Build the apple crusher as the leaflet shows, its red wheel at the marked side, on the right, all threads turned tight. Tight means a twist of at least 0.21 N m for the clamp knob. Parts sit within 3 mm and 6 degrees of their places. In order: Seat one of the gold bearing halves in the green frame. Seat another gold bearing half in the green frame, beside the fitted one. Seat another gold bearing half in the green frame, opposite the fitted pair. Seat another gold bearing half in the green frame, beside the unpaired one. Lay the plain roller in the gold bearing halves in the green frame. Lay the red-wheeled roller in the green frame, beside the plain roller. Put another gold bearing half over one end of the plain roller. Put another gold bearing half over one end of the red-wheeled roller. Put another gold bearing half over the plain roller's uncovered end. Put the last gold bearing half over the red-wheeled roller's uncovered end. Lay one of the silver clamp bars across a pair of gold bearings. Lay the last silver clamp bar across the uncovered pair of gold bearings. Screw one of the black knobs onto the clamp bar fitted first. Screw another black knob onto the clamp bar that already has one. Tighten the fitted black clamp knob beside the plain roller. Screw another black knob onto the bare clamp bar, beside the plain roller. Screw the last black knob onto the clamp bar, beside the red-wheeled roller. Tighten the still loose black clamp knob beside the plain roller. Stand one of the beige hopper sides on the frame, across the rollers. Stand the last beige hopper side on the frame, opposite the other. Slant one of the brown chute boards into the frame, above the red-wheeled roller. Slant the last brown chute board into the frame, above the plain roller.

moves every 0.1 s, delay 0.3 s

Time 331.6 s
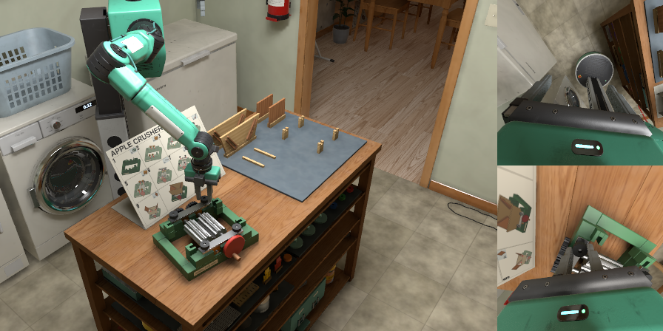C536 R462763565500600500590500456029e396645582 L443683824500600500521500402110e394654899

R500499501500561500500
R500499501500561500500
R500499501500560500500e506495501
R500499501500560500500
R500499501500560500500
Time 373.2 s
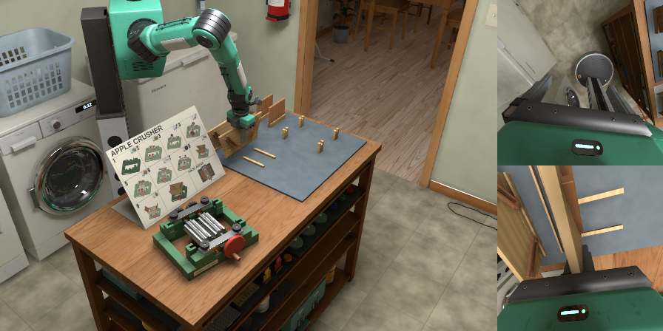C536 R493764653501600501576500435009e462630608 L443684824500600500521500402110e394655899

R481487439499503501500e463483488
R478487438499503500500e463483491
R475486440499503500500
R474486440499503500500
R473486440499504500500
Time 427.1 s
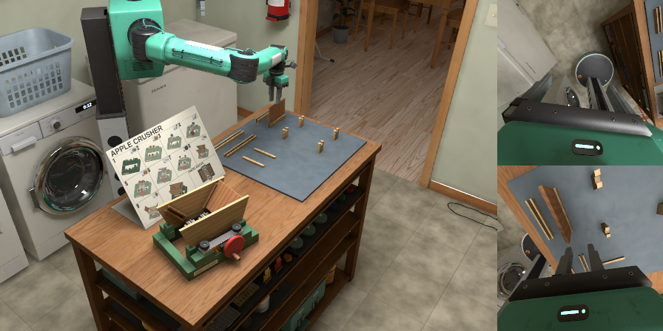C536 R531750724499600496572498431031e497675644 L443683824500600500521500402110e394655899

R501516504501499499500
R500510500
hold
hold
hold
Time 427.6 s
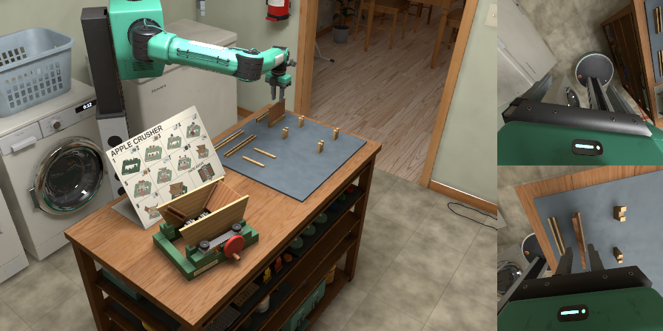C536 R534758735501600500579499438031e499679651 L443683824500600500521500402110e394655899

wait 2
R499500497
hold
R499500497
hold
R500499499
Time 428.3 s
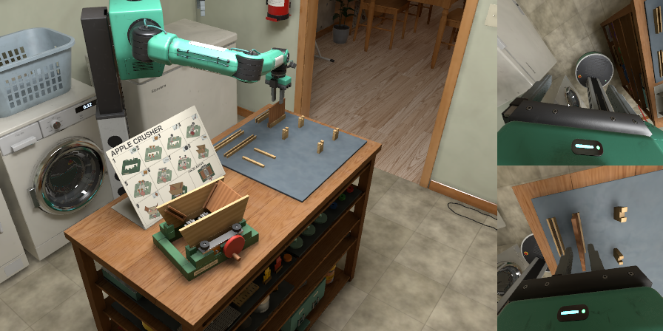C536 R534759734501600500578499438031e499679651 L443684824500600500521500402110e394655899

hold
R499503500
R498508500
R498514500500499499500
R499517499
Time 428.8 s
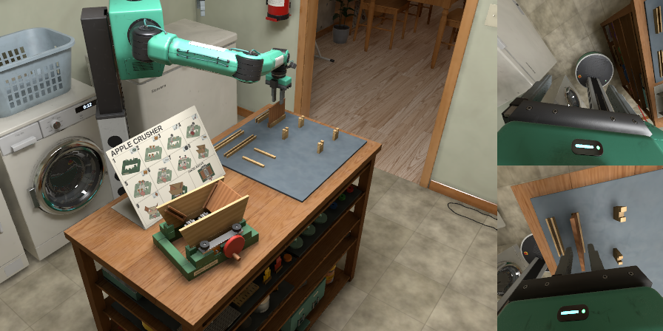C536 R534759734501600500579499438031e499680651 L443684824500600500521500402110e394655899

R499518499500500500500
R499518499
R499517500
R500515500
R499510499
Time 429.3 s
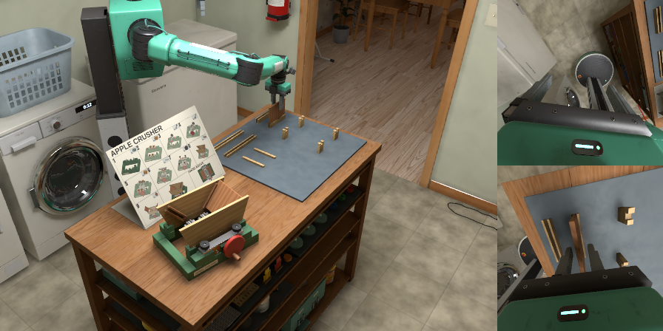C536 R534768734501600500579499438031e498684653 L443683824500600500521500402110e394655899

hold
hold
R499499499500500500470
hold
hold
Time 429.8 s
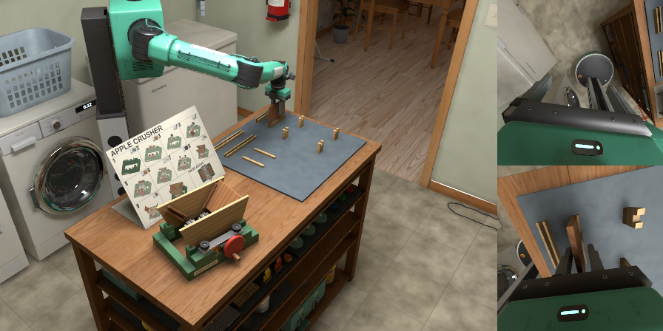C536 R534773734501600500579499438031e498687653 L443684824500600500521500402110e394655899

hold
R500499499
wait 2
R500488499
R500476499
R500463498
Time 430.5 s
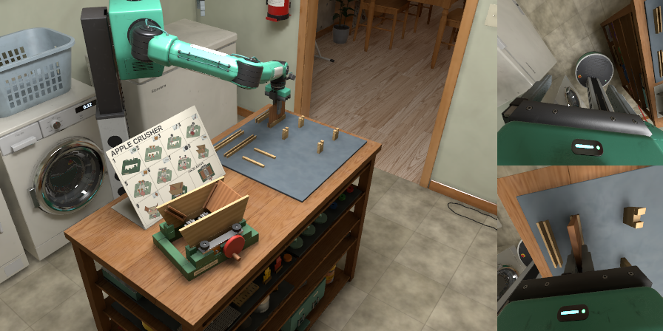C536 R534773734501600500579499438008e498687654 L443683824500600500521500402110e394655899

R499457496
R496458491500502499500
R492464482501504499500e495479478
R488475468502507498500
R485484456502509498500
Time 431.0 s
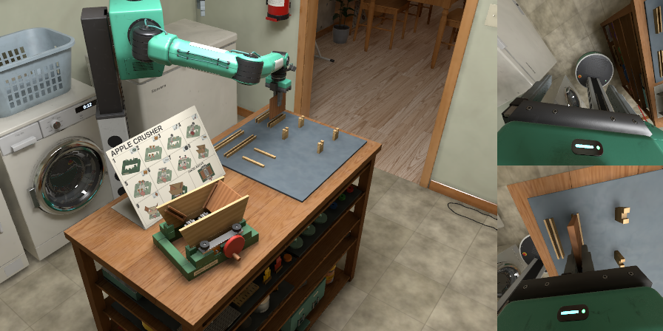C536 R534758734502600500579498438008e498679649 L443684824500600500521500402110e394655899

R481491446502511498500
R479491440503513497500
R477492437504514497500
R476492438504514497500
R476492439503513497500e450494446
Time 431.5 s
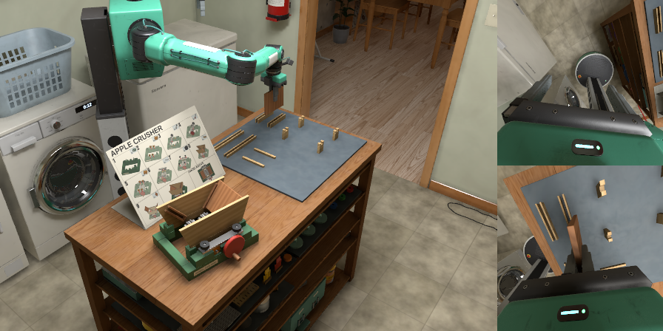C536 R527748713506600503568498427008e487673624 L443683824500600500521500402110e394655899

R476491439503513497500e445494450
R476491440504514497500e439495453
R475492440505514497500
R475492439505514497500
R475491440504513498500
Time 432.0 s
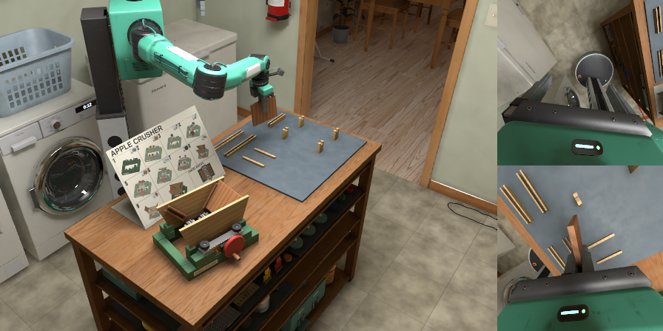C536 R515744681514599507548500412008e458671595 L443683824500600500521500402110e394655899

R475491441505513498500
R474492442505513498500
R474492441505513497500e423498488
R473491441505513497500e425500494
R473490441506513498500e429502502
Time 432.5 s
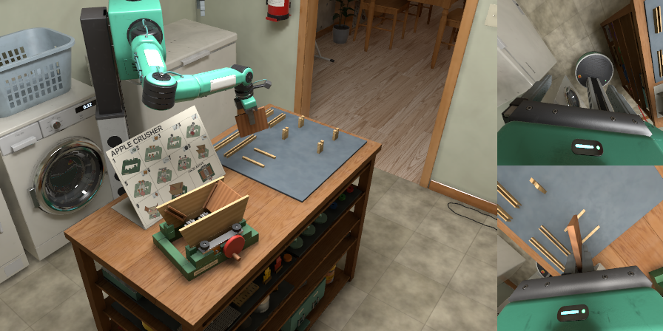C536 R502740649521597512525507403008e418669580 L443683824500600500521500402110e394655899

R473491442506513498500e435501506
R473492441506513498500e439502510
R473491441506513498500e445502512
R472490441507513498500e452503514
R471491442507513499500e457507515
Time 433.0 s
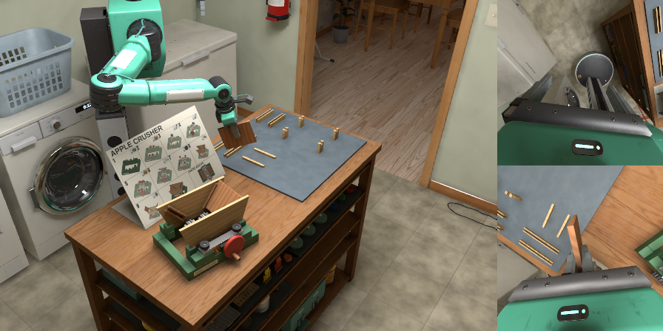C536 R487736618529594517502517401008e381669582 L443683824500600500521500402110e394655899

R471491442507513499500e465507514
R471492442507513499500e471506513
R470492443507512499500e478508511
R470490443507512499500e483506509
R469491443507512499500e487504507
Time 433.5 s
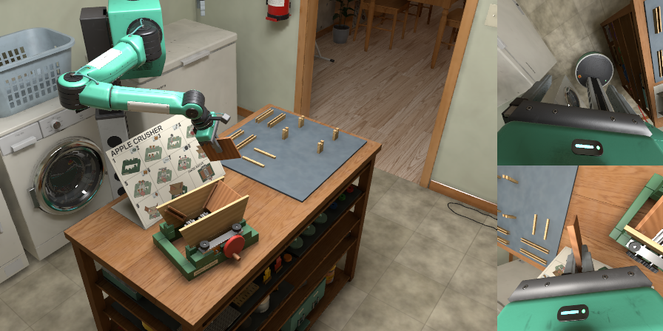C536 R472731587536591521480530407008e359672589 L443683824500600500521500402110e394655899

R469491443507512499500e493504504
R469491443508512499500e499506501
R469490442508512500500e503504499
R469491443508512500500
R469491443508512500500
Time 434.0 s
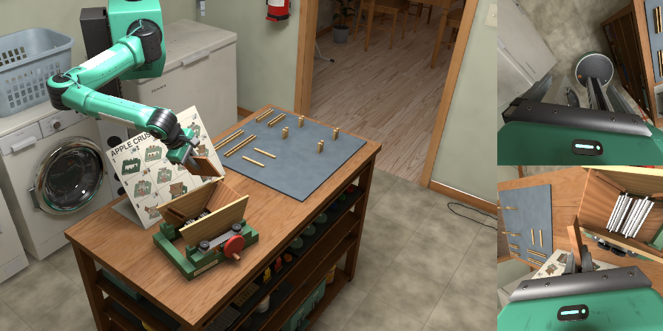C536 R456727557543587525462543418008e354675592 L443683824500600500521500402110e395655899

R469491443508512500500
R469491445508511500500
R472492450508510500500
R477494457507509501500
R485500469505507501500
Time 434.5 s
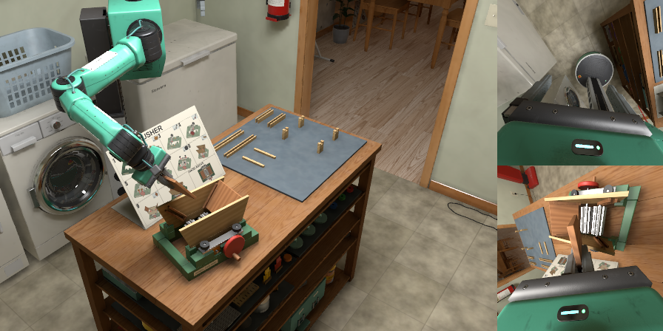C536 R440723527550582529446555436008e362675588 L443683824500600500521500402110e395655899

R493506482503504501500
R502513494502502501500
R508517503501501500500
R509517508500501500500e495513503
R507513508
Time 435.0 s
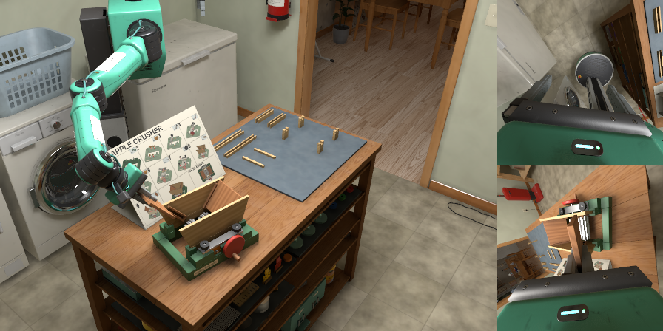C536 R431723510553579531439561449008e378675583 L443683824500600500521500402110e394655899

R504507505
hold
hold
hold
hold
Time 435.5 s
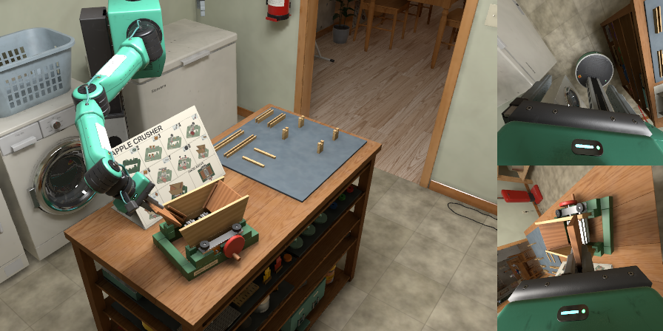C536 R435731513554579531439561450008e376679584 L443683824500600500521500402110e394655899

hold
R498498502
R498498504
R498498503
hold
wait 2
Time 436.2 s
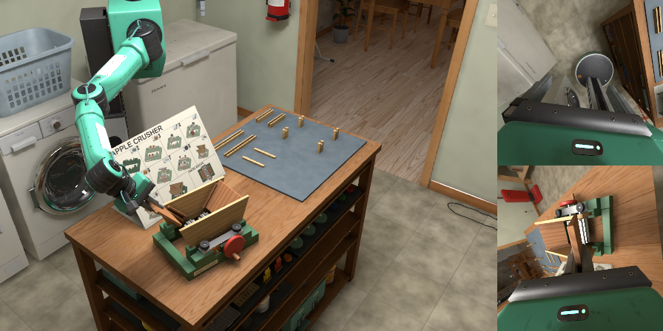C536 R435730513553579531439561450008e375679584 L443683824500600500521500402110e394655899

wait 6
R499499502
R498501504501501499500
R498502505
R499503504
R501502503
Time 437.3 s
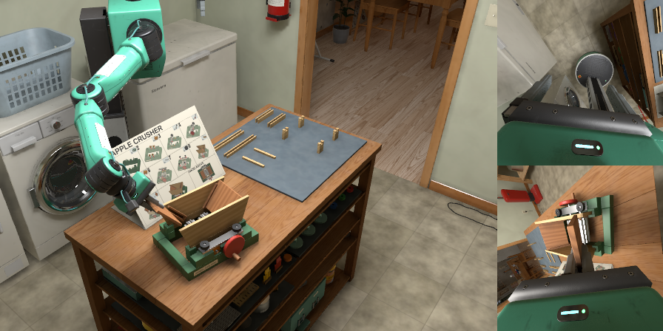C536 R435731514554578531439562451008e374679584 L443683824500600500521500402110e394655899

R502503503
R501502503
R499501504
R496499505
R495499506
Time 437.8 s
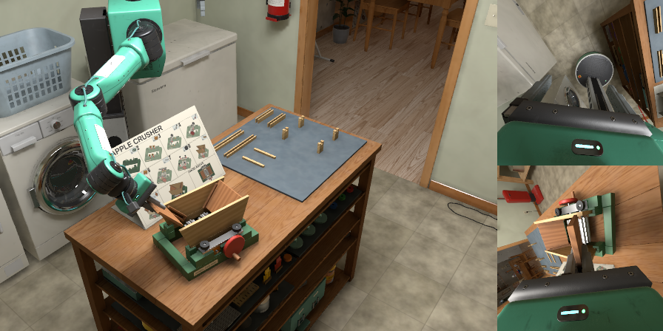C536 R436733515554578531439562451008e373681585 L443683824500600500522500402110e394655899

R496499505
R499501504
R501502503
R502502502
R501501501501499501500
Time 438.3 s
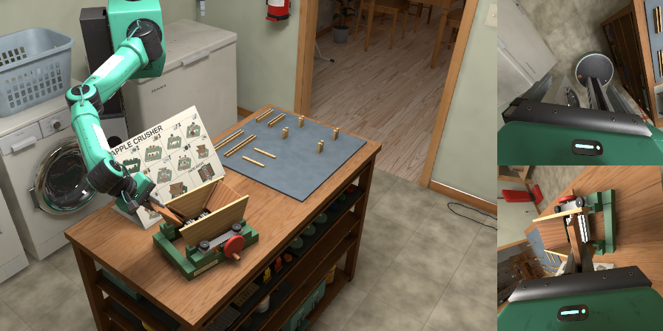C536 R435733517554578531439562451008e370681586 L443683824500600500522500402110e394655899

R502501500502498502500
R502501500503497502500
R503501499503496502500
R503501499503496503500
R502500500
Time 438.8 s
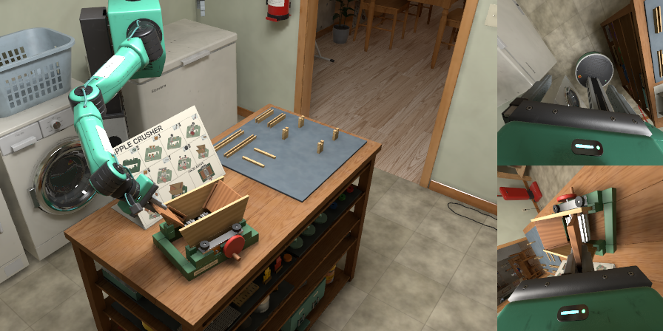C536 R437735517552578535439562452008e374681584 L443683824500600500521500402110e395655899

R501500502
R499501502
R500501502
R501502502
R501502503
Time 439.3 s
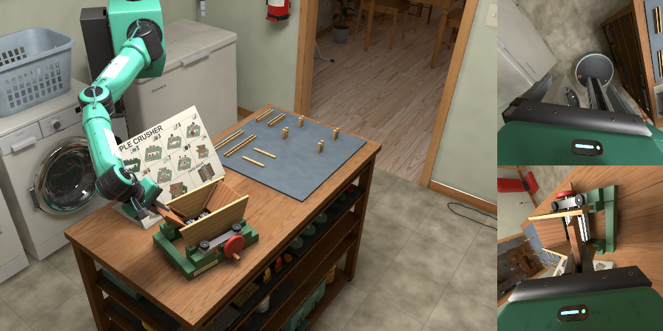C536 R438736517548579539439562451008e380681583 L443683824500600500521500402110e394655899

R501502503
R501502503
R501502503
R501502503
R500501502
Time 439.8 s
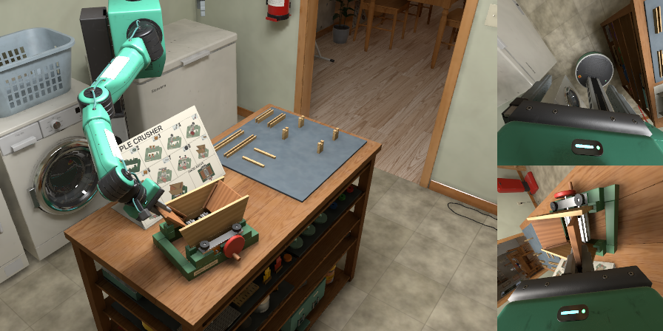C536 R440738518548578539439562451008e380682583 L443683824500600500521500402110e394655899

hold
R499499501
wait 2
R501503503
R505508506
R507512508
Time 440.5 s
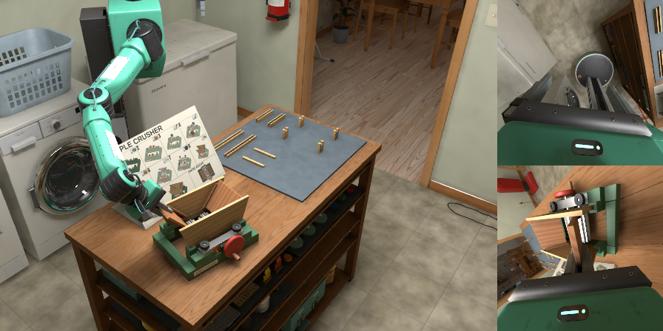C536 R440739519548578539439562451008e380682583 L443683824500600500521500402110e394655899

R508514508
R508514508
R508514509
R507514508e500511502
R508514508
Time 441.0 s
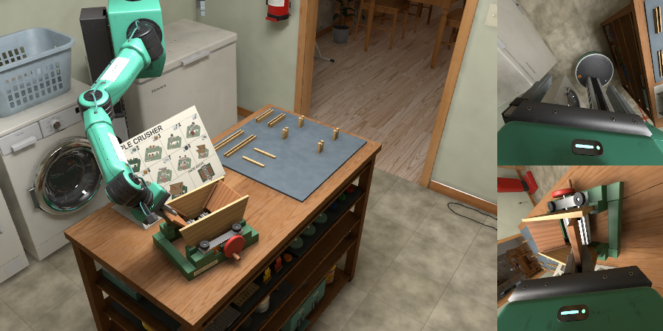C536 R444745521548578539439562451008e379685584 L443683824500600500521500402110e394655899

R507511507
R504508506
R503506505
R502504504
R501502502
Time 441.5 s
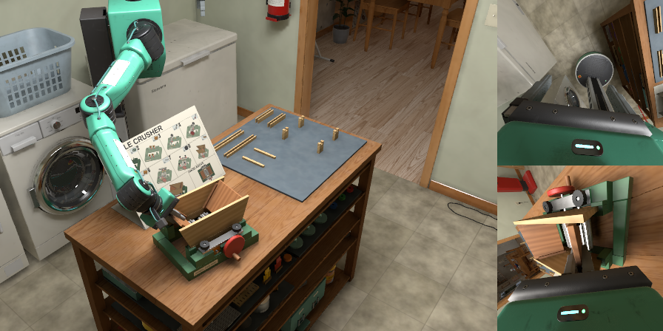C536 R448753525548579539439562451008e379690584 L443683824500600500521500402110e394655899

hold
R499499501
hold
R499499501501500500511
hold
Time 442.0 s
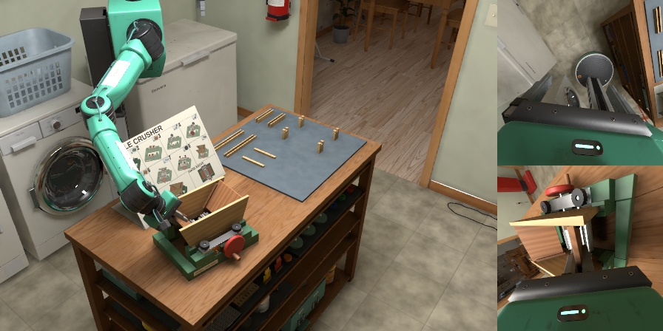C536 R449755526549579538439562451008e379690585 L443683824500600500521500402110e395655899

hold
hold
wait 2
R495492498
R490485494
R485476490
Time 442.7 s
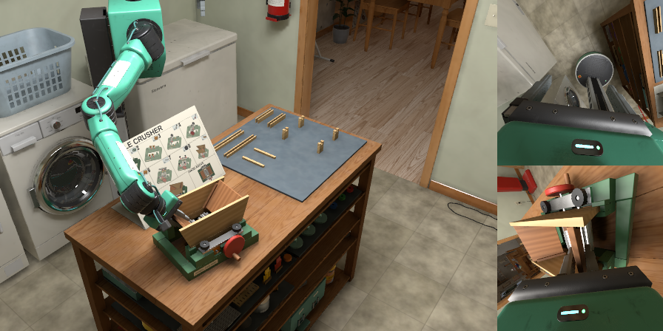C536 R450755526548578539439562452019e380690584 L443683824500600500522500402110e394655899

R482470487500500500540
R483465488500500500540
R487462491500500500540
R493462496500500500536
R497464500e495487500
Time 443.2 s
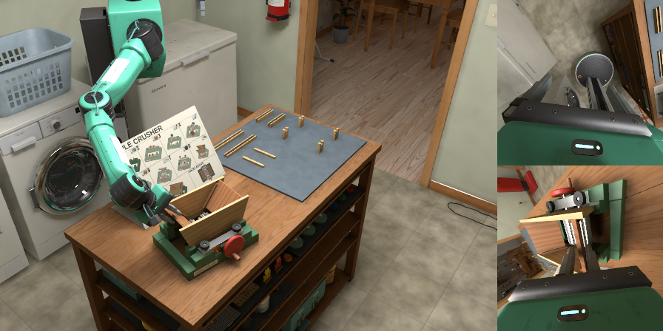C536 R443742521548578539438562452044e379684583 L443683824500600500521500402110e394655899

R499471501
R499480501
R499490501
hold
hold
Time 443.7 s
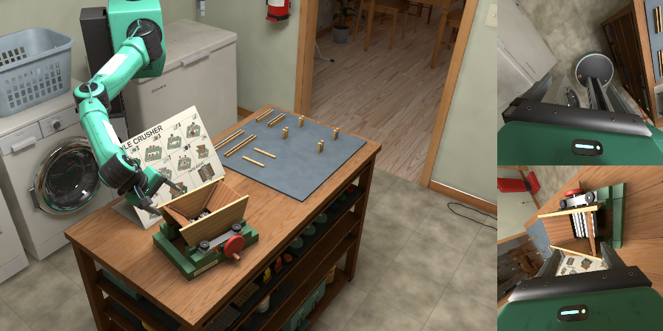C536 R441727519548578539438562452080e377677583 L443683824500600500522500402110e394655899

hold
hold
hold
hold
hold
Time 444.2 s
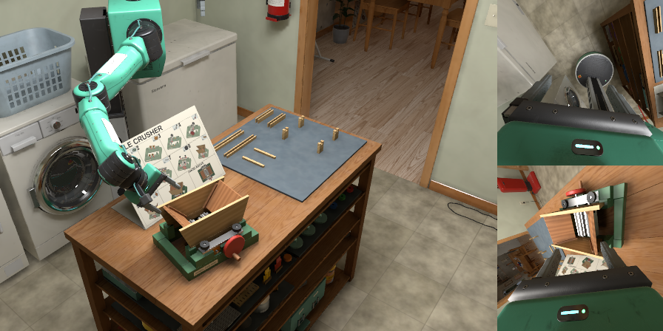C536 R441726519548578539438562452080e377677583 L443683824500600500521500402110e394655899

hold
hold
hold
hold
hold
